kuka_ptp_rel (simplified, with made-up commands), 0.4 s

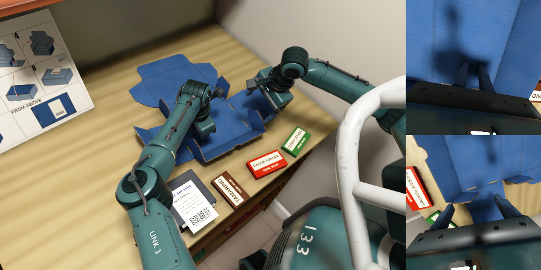R joints 58 49 -56 103 64 -93 -48, 501 -253 106, 22 1 -98, 97 4 22, 92. L joints 67 -4 -74 50 68 -78 -38, 537 -82 17, 2 -21 -98, -100 -2 -1, 24. Torso joints 378. Base. Camera 113 269 758, 45 -39 -80, -50 -85 13

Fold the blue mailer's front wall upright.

R: PTP_REL {A1 1.37, A2 -3.02, A3 -0.58, A4 -5.82, A5 -0.90, A6 0.78, A7 -2.75}
L: PTP_REL {A1 0.03, A2 -0.05, A3 0.01, A4 -0.07, A5 0.01, A6 -0.03, A7 -0.01}
L: GRIP(24.0)
